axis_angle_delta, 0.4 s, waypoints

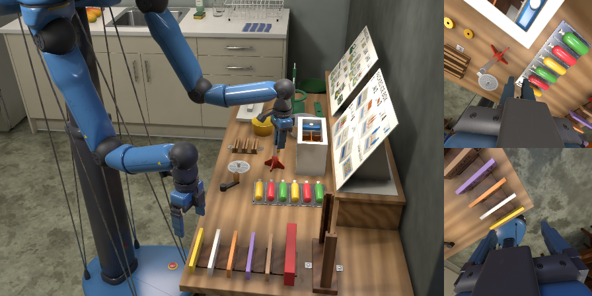R 519 -248 195, 0 0 -100, 0 -100 0, 94. L 538 312 157, -4 0 -100, 73 -68 -2, 18. Base. Camera 1141 -1042 1063, -45 72 -53, 86 52 -3

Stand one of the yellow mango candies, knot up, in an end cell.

right position: 0.0 0.0 0.0
left position: -3.1 -4.5 -5.7; rotation: 0.03 -0.02 1.00 45.9
base: 0.0 0.0 0.0
